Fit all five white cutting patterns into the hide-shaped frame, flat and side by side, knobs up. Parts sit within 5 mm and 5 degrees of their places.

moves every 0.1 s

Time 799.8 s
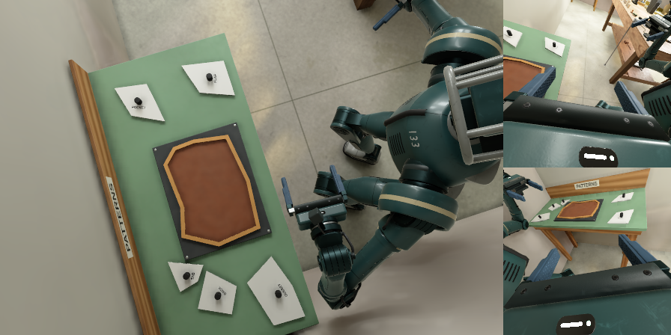C583 R573728375432539439434503575110e634776419 L538726271481541589597492524110e565771192

hold
B501499502
B504496508
B509491517
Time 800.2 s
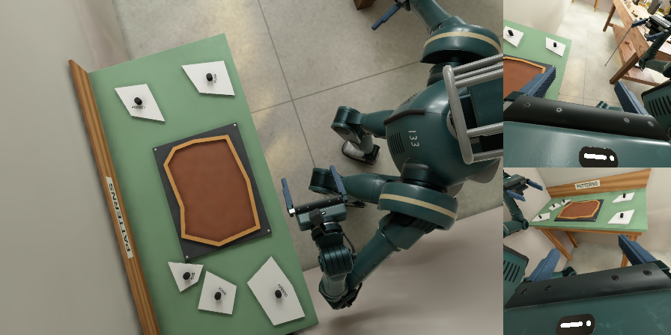C583 R571728375433539438433503574110e633776420 L538726271480541589596492526110e565771192

B514486525
B519482533
B523479540
B527476547
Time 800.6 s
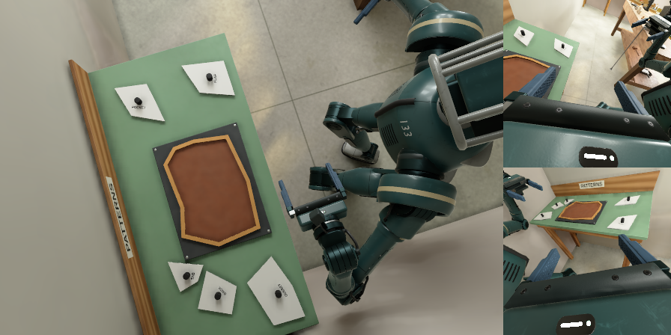C583 R557728378440539431426503567110e616776428 L536726271470541586593492536110e571771195

B530473553
B533470558
B536468563
B538467566
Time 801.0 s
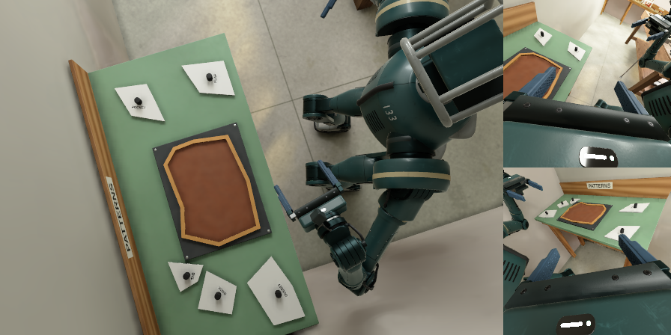C583 R533728380453539421415503552110e584776439 L532726270455541580585492552110e579771201

B539466568
B540465569
B540465570
B540465569
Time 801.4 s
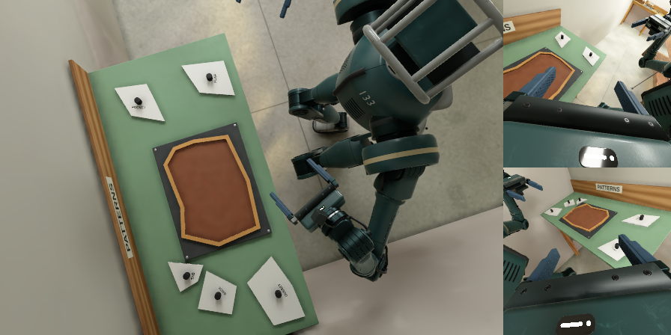C583 R506728376471539413406503533110e543776444 L527726268440541569572492569110e588771211

B539466568
B537467565
B534469561
B532472556
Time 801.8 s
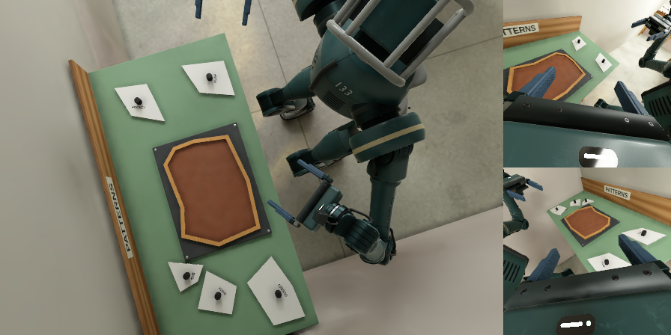C583 R482728367488539409401503514110e504776441 L523726266428541556558492581110e594771221

B528475550
B525477544
B521480537
B517484530
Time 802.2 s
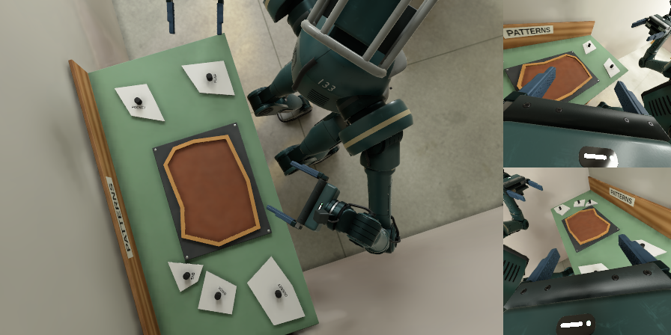C583 R467728359500539408400503502110e478776435 L521726264421541546547492588110e597771229

B512489522
B507493514
hold
hold
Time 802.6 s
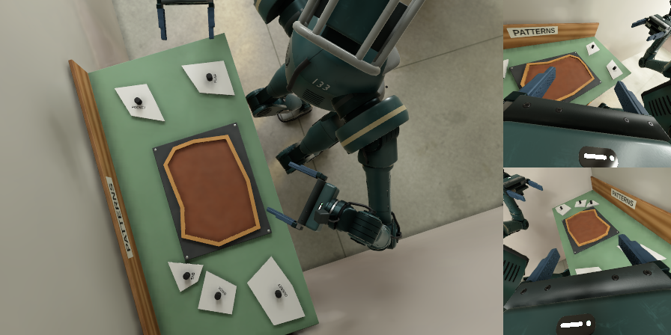C583 R464728356503539408400503498110e470776432 L521726263420541543544492589110e598771232

hold
hold
hold
L498502495500497500460
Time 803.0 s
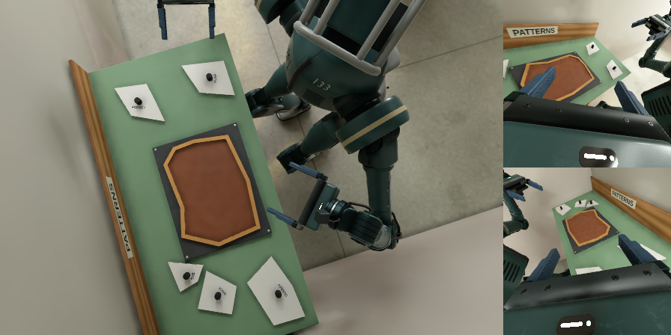C583 R464728356503539408400503499110e470776432 L521726263419541543544492590110e599771232

L497505489499493499460
L495507483499489499460
L494509478499486498460
L493511474499483498460
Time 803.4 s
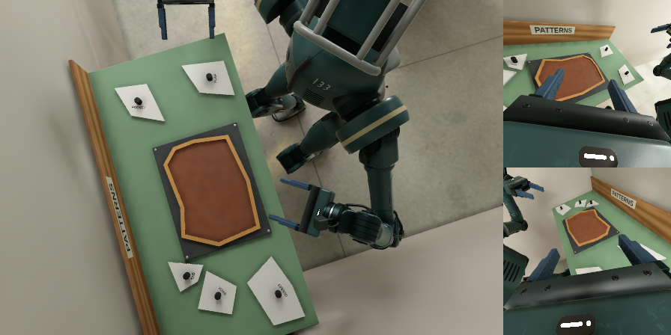C583 R464728356503539408400503499110e470776432 L519729256415543531530492595082e601772233

L493512472498481498464
L493513472498481498500
L493513473499481497500
L494513473499481497500
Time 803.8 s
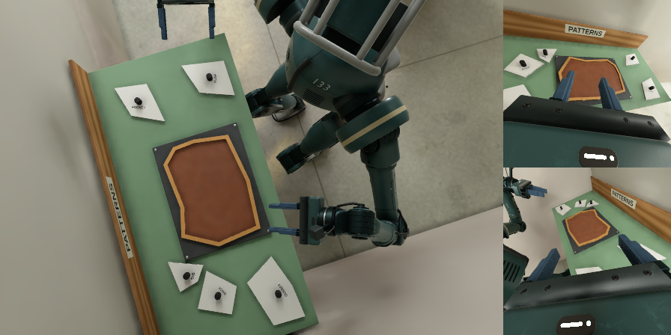C583 R464728356503539408400503499110e470776432 L515735243411546502499494600046e605772234

L495512473499480497500
L496512474500480497500
L497512476500481498500
L497513476499481498500
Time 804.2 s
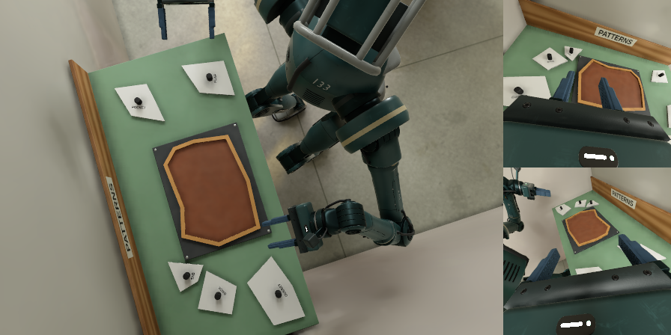C583 R464728356503539408400503499110e470776432 L513740232416549476470495595046e608770234

L497513476500481497500
L498512477500480497500
L499512478500480497500
L500512479501481498500e495487493
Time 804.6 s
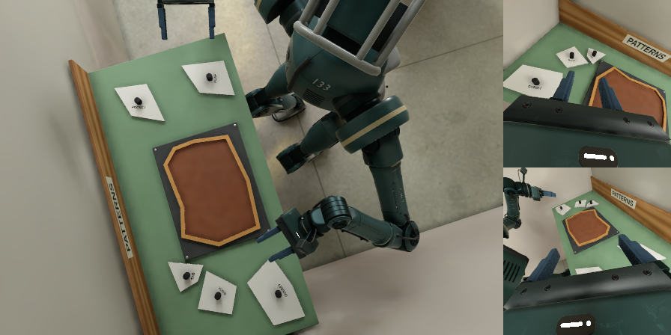C583 R464728356503539408400503499110e470776432 L513746222429553453443497582046e609764231

L500512478501481498500e491491493
L500512479501481497500e486492492
L501512480501481497500e483498493
L502513482501481498500e480501495
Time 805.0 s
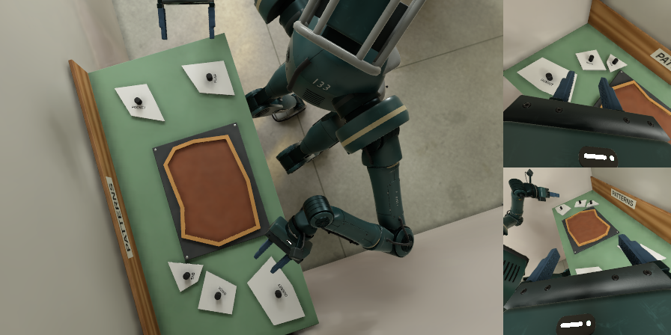C583 R464728356503539408400503499110e470776432 L513751213447556436422498562046e603761228

L502513483501481498500e483495494
L502512483502481498500e483493494
L504512483502481498500e483492495
L504513484502481498500e484492495
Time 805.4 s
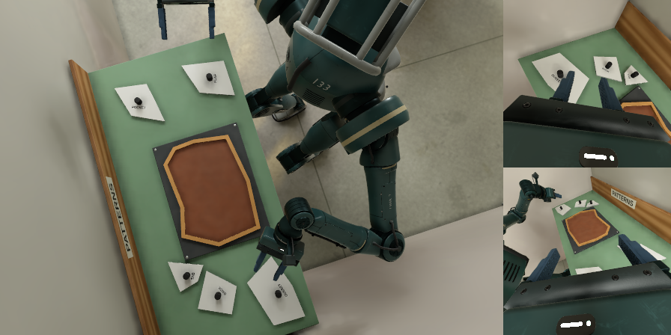C583 R464728356503539408400503499110e470776432 L514755206466558426409499541046e596759226

L504513485502481499500e485491495
L505513486502481499500e484492496
L506513486502481499500e484494497
L506512487502481499500e486490496
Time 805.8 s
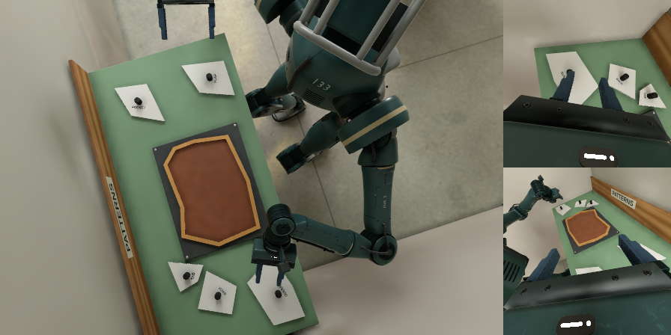C583 R464728356503539408400503499110e470776432 L516761199490561421401499513046e589755224

L506512488503481499500e488479494
L506512489503481499500e490468493
L507512489502481500500e492465494
L509513490502480500500e491469496
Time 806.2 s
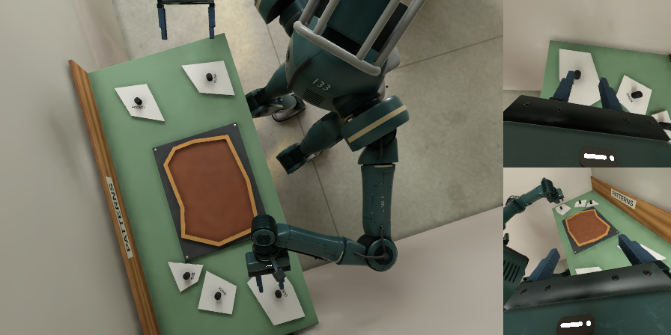C583 R464728356503539408400503499110e470776432 L519767194515563424402500480046e584744222

L509512491503481500500e488476498
L507510492502484500500e490483499
L506509494502487500500e490489500
L505507496501490500500e493493500
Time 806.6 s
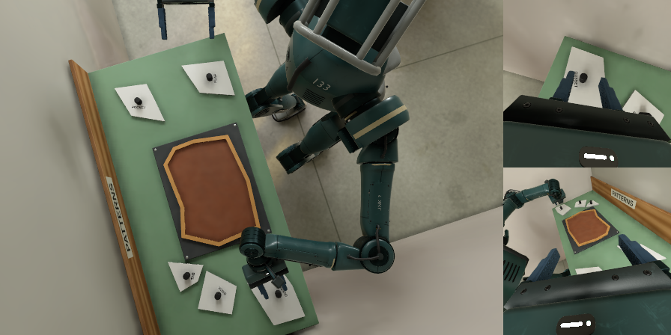C583 R464728356503539408400503499110e470776432 L522771190532566432409501458046e580736221

L503504498501493500500e495495500
L502502499e498498499
L501502500500499500500e500499500
L501501500500499501500
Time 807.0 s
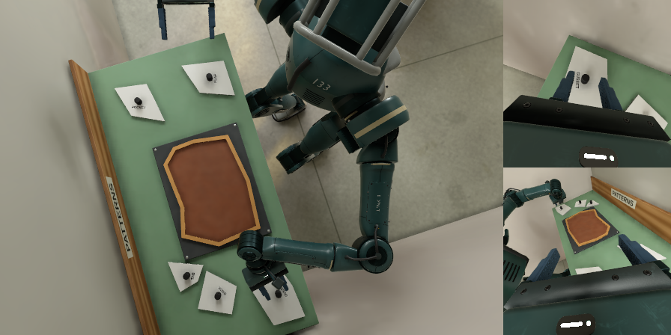C583 R464728356503539408400503499110e470777432 L523772190536566434411501454046e578734221

hold
hold
hold
L502508494e502500499
L505517489e505499499
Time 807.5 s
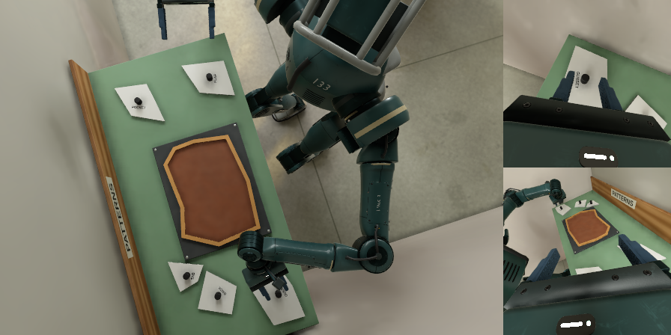C583 R464728356503539408400503499110e470776432 L523773189535566434412501453046e579734221

L506523488500499501500e505501499
L505524490
L503520494
L502513496
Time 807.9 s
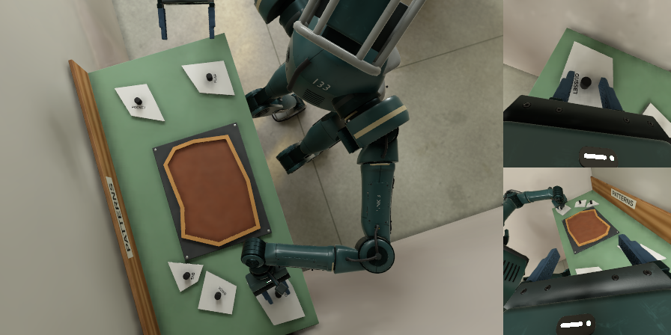C583 R464728356503539408400503499110e470776432 L525782185536567434412500452046e580736221

hold
hold
hold
L500500500500500500460
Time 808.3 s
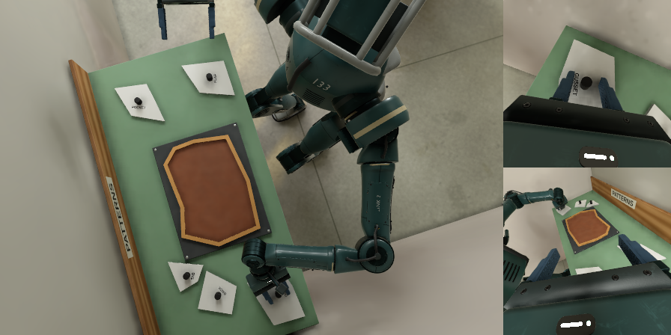C583 R464728356503539408400503499110e470776432 L526784184535567434412500453046e580736221

L500500500500500500460
L500500500500500500460
hold
hold
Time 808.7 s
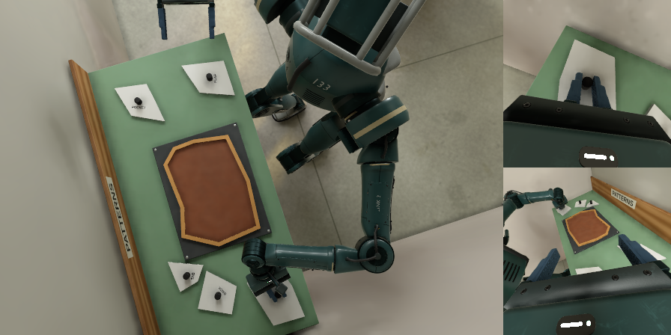C583 R464728356503539408400503499110e470776432 L526784184535567434412500453019e580736221

hold
hold
hold
R496502497500503500460 L500491501500501500500
R490505494501507500460 L498481503500502500500
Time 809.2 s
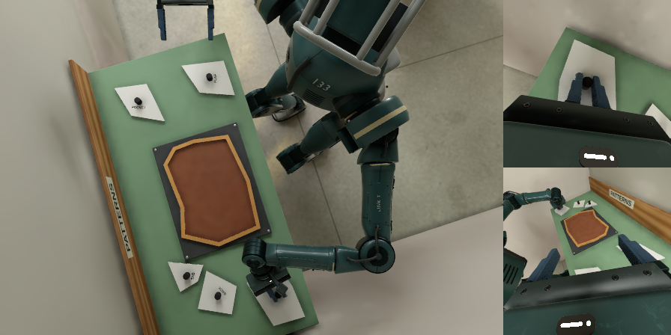C583 R463728355500540408400503502104e470777432 L526782185535567434411500454018e581736221

R485508491502511500460 L491474509500508500500
R481510489502514500460 L485473516500514500500
R478512487502516500460 L481478521500518500500
R477513486503518500464 L479486524500521500500
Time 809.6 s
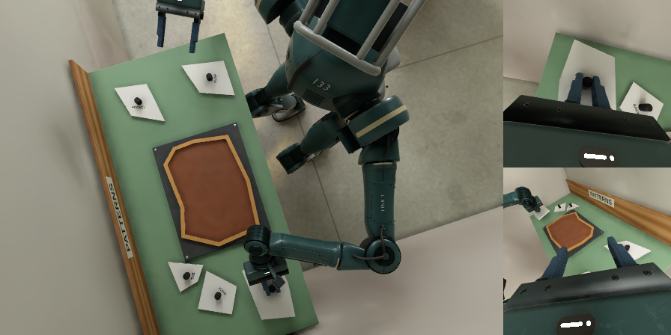C583 R454733350481543412403503523068e471776434 L519772192519567428403500474018e582733221

R477514486503519500500e497494501 L479491525500522500500
R477514487503519500500e495494498 L480494524500522500500
R478513487503519499500e492494495 L480496524500522500500
R479513488502519499500 L481498524500522500500
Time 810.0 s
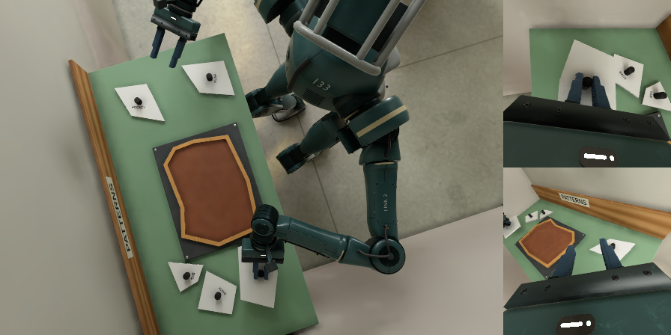C583 R444739344457547423413502549046e469773433 L510770203495567426400500507018e584732221

R480513488502519499500 L483499524500522500500
R481514489503520499500 L483499524500522500500
R482513490503520499500 L484499523500522501500
R483513491502519499500 L484500523500522501500e510497501
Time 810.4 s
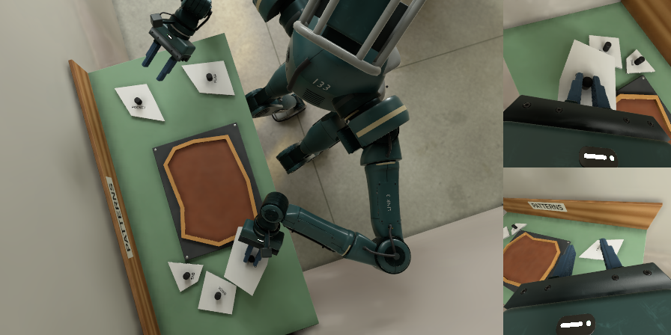C583 R436745340438550440431501572046e464771426 L503770213470566431408500540018e588732221

R484513491502519498500 L485500523500522500500
R485514491502519498500e488492479 L486499524500522500500
R486514492502519498500e487484485 L487499523500522500500
R487513494502519498500e487483484 L487499523500522500500
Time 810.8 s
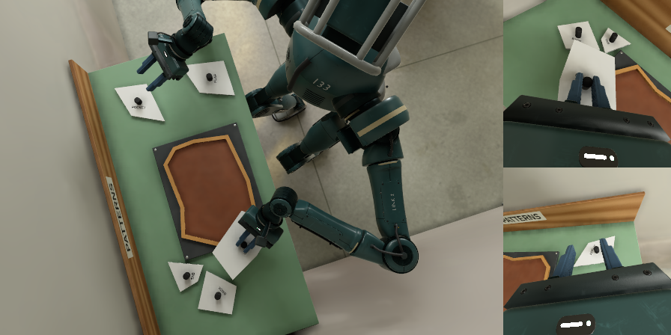C583 R430751336425554461454501589046e458768417 L497770223450567445426500568018e592731222

R489513493501518498500e488483482 L487500524500522500500
R489514493501518498500e489483481 L488500523500522500500
R490514494501519497500e489483480 L489499523500522500500
R491514495501519497500e491483478 L489499522500522501500
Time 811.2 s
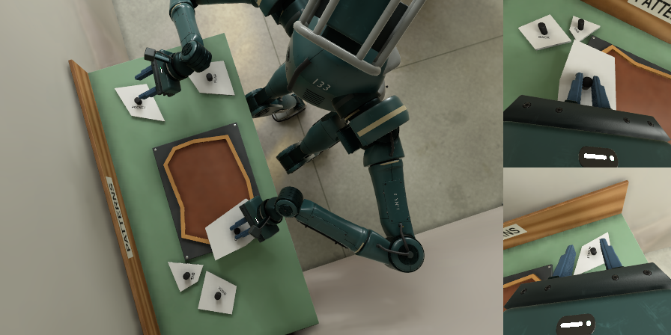C583 R425757333419557484481500598046e453761408 L492770234435567464452501588018e596732222

R492513496501519497500e492483478 L489499522500522501500
R494513495501518497500e490470482 L490500523500522500500
R495513495500518497500e489456485 L490500523500522500500
R495513497500519497500e492454483 L491499522500522500500
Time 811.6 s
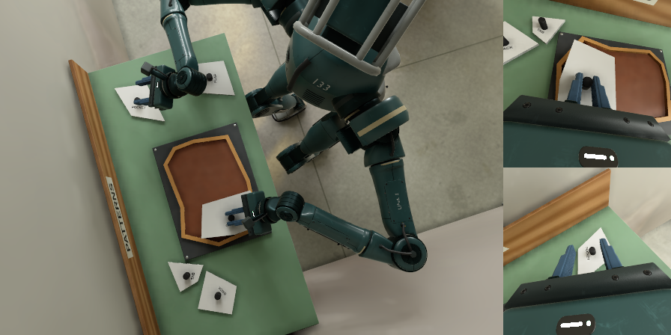C583 R422762332420560508509500600046e449748400 L488770243427567488484501599018e598732222

R496514498500519497500e496460479 L492499522500522500500
R497514498499518497500e498467479 L492499522500522501500
R498514498499518497500 L492499523500522501500
R499513499499518497500 L492500522500522500500
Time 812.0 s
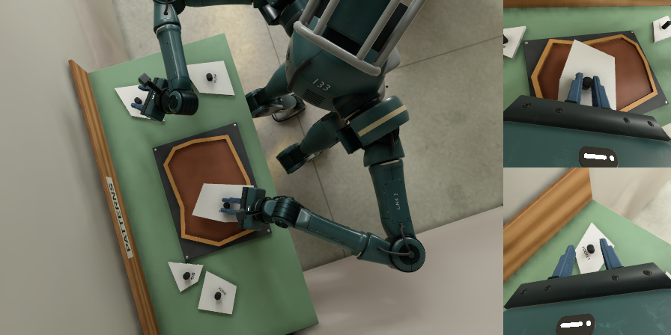C583 R420769331428563529537499593046e448734391 L484769253426566512517500599018e596732222

R500512499499516498500 L493500522500522500500
R500509499499513498500e503484484 L494501522500522500500
R501507499500509498500e503487487 L494501522499522500500
R501504500500506499500e502494492 L494501522499522500500
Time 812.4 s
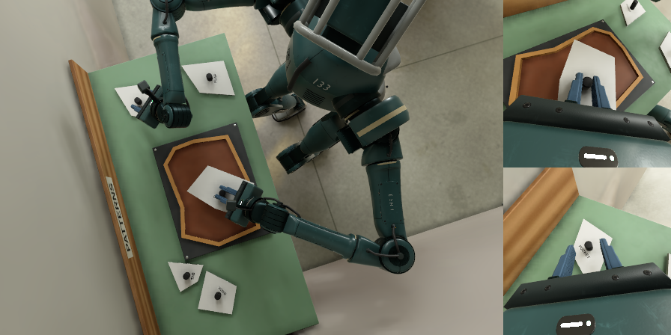C583 R420772331435564540552499586046e449729383 L482770262433567533544500590018e590732221

R500503500500504499500e501498497 L495502522500522500500
R500501500e501494497 L495502521500522501500
L495504521500522501500
L496504521500522500500
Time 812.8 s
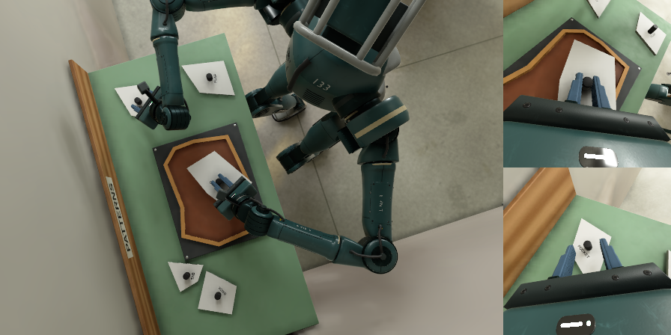C583 R420773331437565543555499584046e450727382 L479771272450567555574500567018e581734221

L496505521500522500500
L496507520500522500500
L497508518500519500500
L498509514500514501500
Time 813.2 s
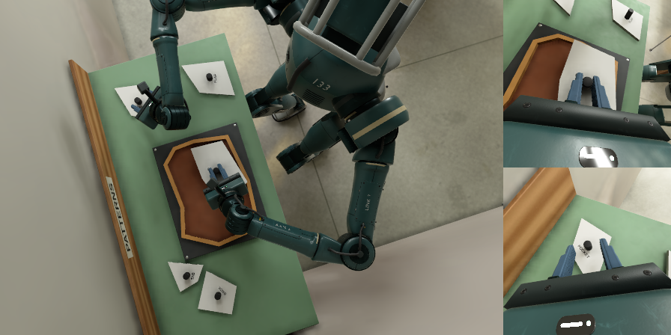C583 R420773331437565542555499584046e450727382 L478775280468567568591500542018e569738223

L499509509500510501500
L499509505500506500500
L499507502
hold
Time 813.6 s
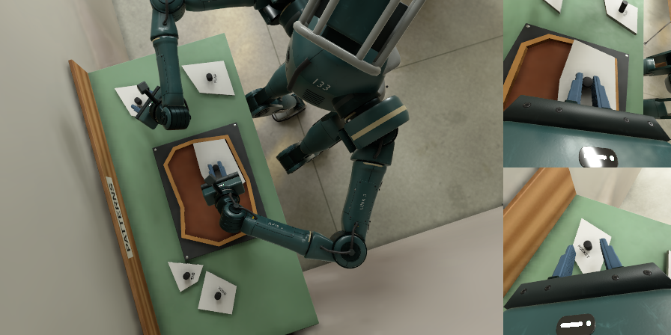C583 R420773331437565542555499584046e450727382 L477778282473566570594500535018e565740224

L500501500499500500500
hold
hold
hold
L501502500500501500500
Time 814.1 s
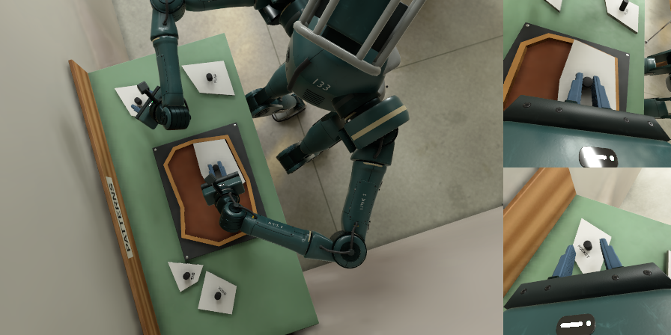C583 R420773331437565542555499584046e450727382 L478778282474567569594500535018e564740224

L501505501500501499500
L500507501
L500507500
L501506501
